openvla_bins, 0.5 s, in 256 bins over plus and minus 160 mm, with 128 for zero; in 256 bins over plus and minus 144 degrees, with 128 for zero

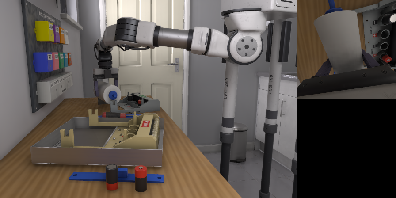R -204 -29 1186, 2 98 19, 90 -10 42, 83. Base. Camera 278, -1 -98 -19

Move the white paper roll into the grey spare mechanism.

127 140 131 128 128 128 187 128 128 128
